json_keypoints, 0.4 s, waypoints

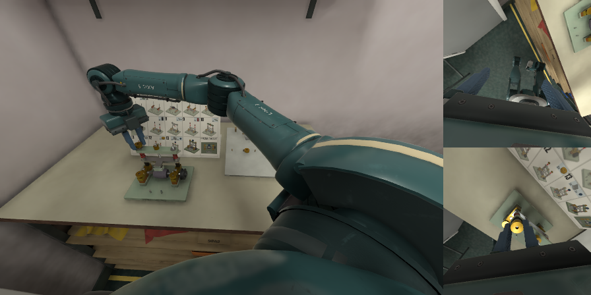R 580 -110 1007, 0 0 -100, 17 -99 0, 24. L 305 177 1165, 0 0 -100, 0 -100 0, 110. Base. Head -42 40. Camera 92 -57 1322, 57 -51 -64, -67 -74 0
{"right": {"points": [579.7, -109.6, 1127.2, 576.1, -87.8, 1007.2, 583.6, -131.6, 1007.2]}, "left": {"points": [304.7, 177.4, 1285.0, 305.0, 112.2, 1165.1, 304.7, 242.2, 1164.9]}, "base": [0.0, 0.0, 0.000], "head": [-0.735, 0.697]}

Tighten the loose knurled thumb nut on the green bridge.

{"right": {"points": [581.0, -109.7, 1127.2, 588.2, -102.3, 1007.2, 574.3, -116.7, 1007.1]}, "left": {"points": [304.9, 177.5, 1284.5, 305.2, 112.3, 1164.6, 304.9, 242.3, 1164.4]}, "base": [-0.1, -0.1, 0.000], "head": [-0.732, 0.698]}
